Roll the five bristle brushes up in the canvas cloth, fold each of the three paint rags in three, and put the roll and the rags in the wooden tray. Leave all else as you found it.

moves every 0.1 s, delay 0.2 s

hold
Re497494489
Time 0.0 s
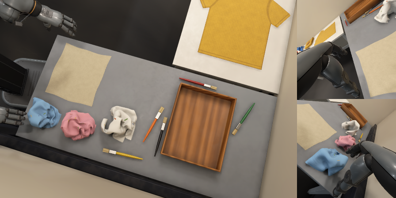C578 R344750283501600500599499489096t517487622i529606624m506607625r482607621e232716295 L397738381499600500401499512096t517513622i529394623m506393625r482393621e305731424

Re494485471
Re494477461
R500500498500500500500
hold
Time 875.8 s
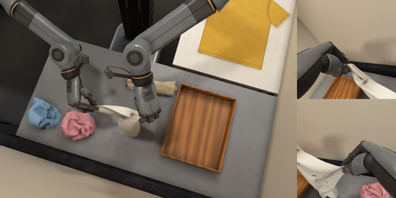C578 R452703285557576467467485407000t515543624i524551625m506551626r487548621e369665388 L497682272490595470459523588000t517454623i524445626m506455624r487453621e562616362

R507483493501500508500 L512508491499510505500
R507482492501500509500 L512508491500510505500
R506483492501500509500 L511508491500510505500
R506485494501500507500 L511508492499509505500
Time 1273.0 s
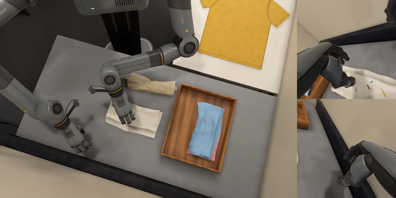C578 R427750259513599490544485411050t517513624i527580625m506580625r484580621e365649329 L467751284500599485456514589050t517486623i527420625m506420625r484420621e541715354

B491501434
B492501440
R501500500 B493501448
B495501456
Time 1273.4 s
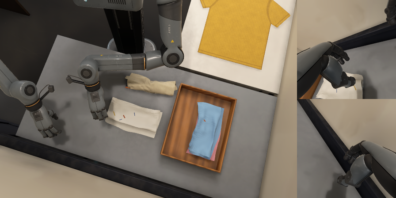C578 R395750274511599488524485404050t517513624i527580625m506580625r484580621e349649356 L440751290497599485476514596050t517486623i527420625m506420625r484420621e526715343

R502500499 B496501464
L501500499 B496501472
L502500499 B497500480
B499500490
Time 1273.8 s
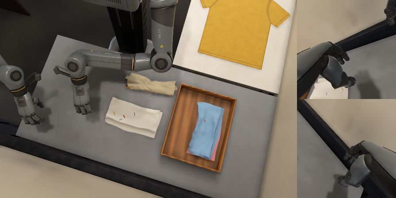C578 R378750286509599486512485402050t517513624i527580625m506580625r484580621e342649375 L424751297495599486489514598050t517486623i527420625m506420625r484420621e515715337

R501499499
R501500498
hold
hold
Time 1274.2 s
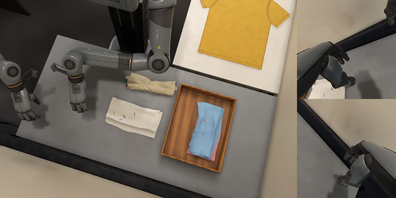C578 R374750289509599486509485402050t517513624i527580625m506580625r484580621e340649381 L421751298494599486492514599050t517486623i527420625m506420625r484420621e512715336

hold
R507500502500501500500 L507500501500501500500
R517501503501502500500e507491490 L516501499501502500500
R529501505502503500500e511488485 L528502498502503500500
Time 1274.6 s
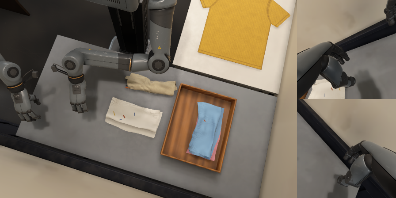C578 R375750288509599486509485401050t517513624i527580625m506580625r484580621e340649380 L421751298494599486492514599050t517486623i527420625m506420625r484420621e512715336

R539502508502504500500e515488480 L538503498502504500500
R544502510502506500500e515491480 L543503498503505500500
R545502512503506500500e513497483 L545503498503506500500
R545503513503506500500e510506485 L545503498503506500500
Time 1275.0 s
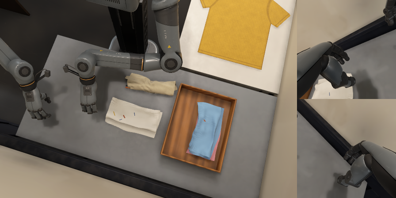C578 R388751291509599488504488401050t517514624i527580625m506580625r484580621e345644374 L434752298494599489497511599050t517486623i527420625m506420625r484420621e525714337

R545504512503506500500e508514486 L545503498503506499500
R545504511503506500500e509520485 L544503498503505499500
R546503511503506500500e511521484 L545504498503505500500
R546502511503506500500e517514480 L545503498503506500500
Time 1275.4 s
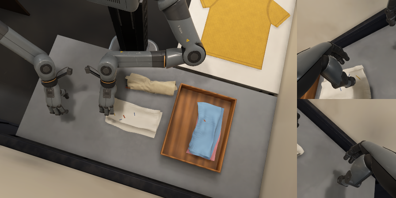C578 R408753297508599493494493400050t517514624i527580625m506580625r484580621e350647367 L454754297493600494506507600050t517486623i527420625m506420625r484420621e546708342

R546503512502505500500e525510476 L546503498503506500500
R546503511502505500500e529508475 L545503498503505500500
R544504510503506500500e532509476 L543504498503505500500
R540506509503505499500e529510480 L539507498502505499500
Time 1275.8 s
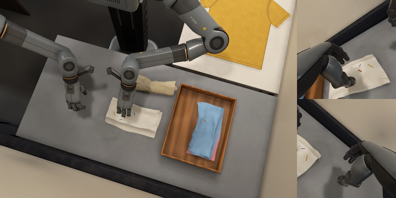C578 R428754303507600496486497401050t517513624i527580625m506580625r484580621e358653358 L474755296493600499515502599050t517486623i527420625m506420625r484420621e565695350

R535510509502504499500 L535509500502504499500
R530512507502504499500 L530511500502503500500
R528513506502504499500 L528513500503503500500
R527514505502504500500e526516490 L527514501503503499500
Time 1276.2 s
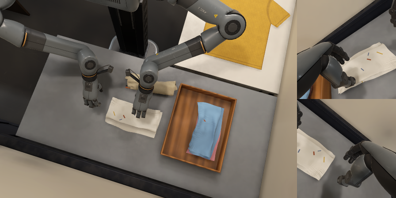C578 R443757307507600499479501402050t517514624i527580625m506580625r484580621e370658349 L489758296494600502521499598050t517486623i527420625m506420625r484420621e575680357

R527514505502503500500e527515491 L527513501502504499500
R526513506502503499500e522514494 L526513501502504499500
R523512506502503499500 L524512501502503499500
R517509504 L518508500
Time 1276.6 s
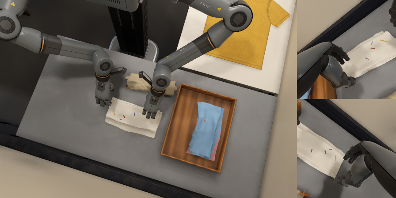C578 R456764310508600503473505404050t517514624i527580625m506580625r484580621e382666345 L503765297495600507527495596050t517486623i527420625m506420625r484420621e578672361

R512506503501501499500 L511505500501501500500
R505503501 L505503500
R501501500
hold
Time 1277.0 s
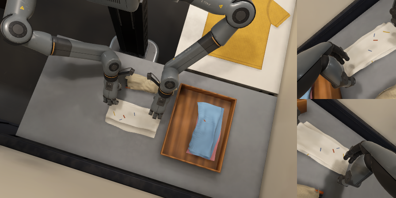C578 R464767311509599505470507405050t517514624i527580625m506580625r484580621e388671344 L510768297495600509530493595050t517486623i527420625m506420625r484420621e579669362

hold
R499504499 L499503498
R498509497 L499508496
R498514495 L499514494
R499517495501500500500e504508501 L498517492501500500500
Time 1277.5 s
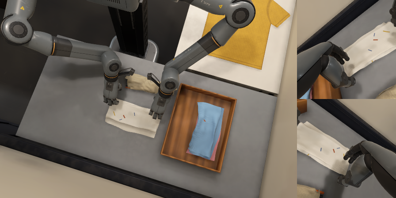C578 R463768311509599505470507405050t517514624i527580625m506580625r484580621e389672344 L510769297495600509530493595050t517486623i527420625m506420625r484420621e579669362

R498518494e505509501 L498518491
R497518494e506510501 L499517490500500499500
R498517495 L499516493
R498514496 L499514494500500500500
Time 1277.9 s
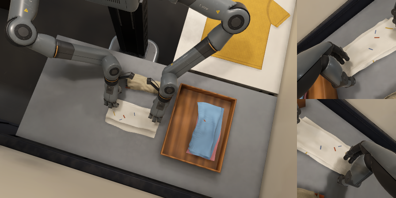C578 R463774309509599506470508405050t517514624i527580625m506580625r484580621e390676344 L509775294495599510530492595050t517486623i527420625m506420625r484420621e577677360

R499511498 L499511497
R500508500 L499508499
R500506500 L500507501
R500506500 L501507501
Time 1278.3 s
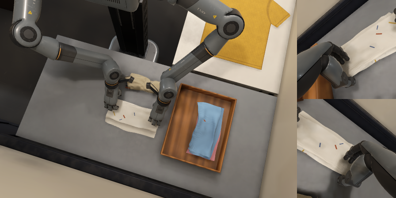C578 R462782307509599506470508405050t517514624i527580625m506580625r484580621e392680345 L509782291496599510530492595050t517486623i527420625m506420625r484420621e575683359

R500505500 L500506500
R499504500e497507503 L500504500
L500502500
hold
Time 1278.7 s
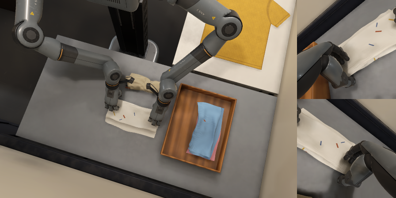C578 R462784307509599506470508405050t517514624i527580625m506580625r484580621e393682346 L509785291496599510530492595050t517486623i527420625m506420625r484420621e574685359

hold
R500501500501500500500
L500501500
R500501501 L499501500
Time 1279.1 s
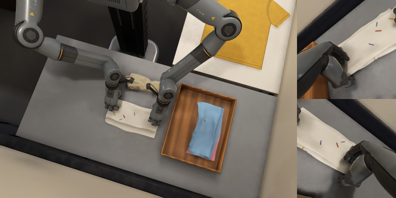C578 R462785307509599506470508405050t517514624i527580625m506580625r484580621e392683346 L509785291496599510530492595050t517486623i527420625m506420625r484420621e574686359

R498501502 L498501501
R492501503 L492501503
R486501504 L486501505
R481501506 L480501507
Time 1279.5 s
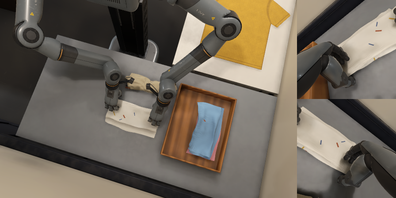C578 R462785307509599506470509405050t517514624i527580625m506580625r484580621e392683346 L509786291496599510529492595050t517486623i527420625m506420624r484420621e574686359

R477501507e482494503 L477501508e494508495
R476501508e481493503 L476501508e493509494
R476501507e481494504 L476501508
R476501507e481495505 L476500508m500499501
